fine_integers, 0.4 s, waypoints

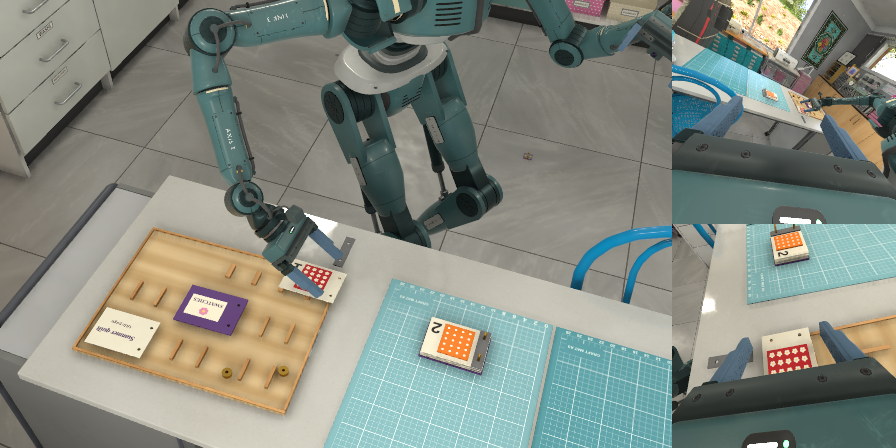R 326 -541 52, 70 36 -62, 50 -86 7, 94. L 464 168 287, 23 -97 -7, -92 -24 32, 110. Base. Camera 1007 -1080 1136, -52 43 -74, 63 77 0
32583,-54136,5245,-25786,-7493,-12847,9415,46408,16808,28733,15456,-8526,11056,11000,0,0,0

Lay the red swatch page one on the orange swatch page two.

32836,-53826,3845,-25795,-7518,-12780,8615,46398,16801,28761,15453,-8530,11058,11000,14,-29,0
